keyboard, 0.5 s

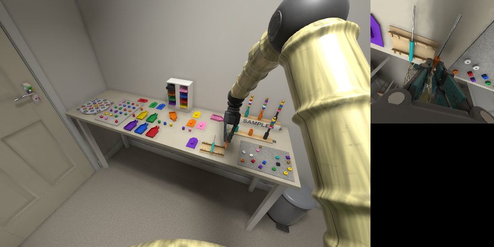R 235 562 586, -13 90 -41, 96 1 -28, 11. Camera 1456, 0 62 79, 100 0 0

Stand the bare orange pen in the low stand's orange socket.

> d55 r16 w19 i19 q2 l5 x11
